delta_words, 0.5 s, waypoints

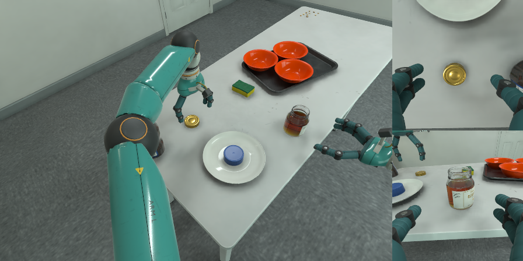R 361 543 404, -67 20 71, 73 1 68, 107, tips 0 -63 145, 12 62 147, -12 61 147. L -51 514 518, 1 100 0, -78 1 -63, 97, tips 0 57 145, 12 -57 147, -12 -57 147. Camera 611, -7 77 64, 100 9 0

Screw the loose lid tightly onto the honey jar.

R left 11 down 4 away 15 cw 2 open 1t500499500i500500500m500501500 L left 15 down 15 away 18 tipaway 1 ccw 4 open 1t500501500i500500500m500499500
